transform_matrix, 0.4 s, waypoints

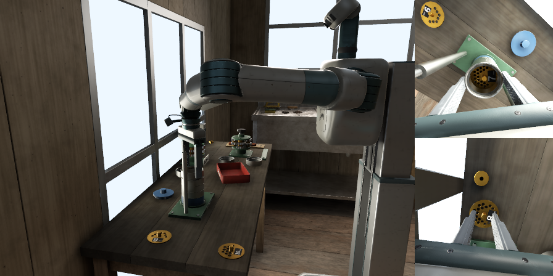R 740 -529 830, 0 0 -100, -100 7 0, 38. L 602 145 941, 0 0 -100, 65 -76 0, 85. Base. Camera 354 1205 1323, 17 -96 -23, -98 -17 -1
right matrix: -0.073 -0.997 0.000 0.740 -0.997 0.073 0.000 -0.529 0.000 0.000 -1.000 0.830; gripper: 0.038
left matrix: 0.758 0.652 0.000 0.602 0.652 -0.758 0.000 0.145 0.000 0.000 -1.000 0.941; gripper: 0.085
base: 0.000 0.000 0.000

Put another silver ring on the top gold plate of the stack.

right matrix: -0.074 -0.997 0.000 0.740 -0.997 0.074 -0.003 -0.529 0.003 -0.001 -1.000 0.818
left matrix: 0.758 0.652 0.000 0.602 0.652 -0.758 -0.003 0.145 -0.002 0.002 -1.000 0.936; gripper: 0.074
